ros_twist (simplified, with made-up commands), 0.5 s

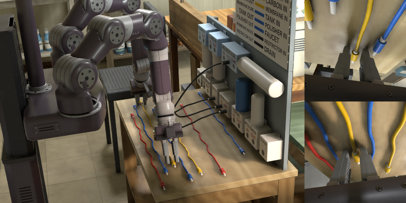R 355 -108 17, 0 -41 -91, 100 0 0, 22. L 354 420 17, 1 41 -91, -100 1 -1, 22. Base. Camera 7 -1563 903, 18 90 -40, 97 -22 -6

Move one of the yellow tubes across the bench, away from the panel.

right_twist: {linear: {x: 0.048, y: 0.025, z: 0.064}, angular: {x: 0.00, y: -0.05, z: 0.00}}
right_gripper: {position: 0.022}
left_twist: {linear: {x: 0.052, y: -0.020, z: 0.061}, angular: {x: -0.01, y: -0.11, z: 0.00}}
left_gripper: {position: 0.022}
cmd_vel: {linear: {x: 0.000, y: 0.000}, angular: {z: 0.000}}
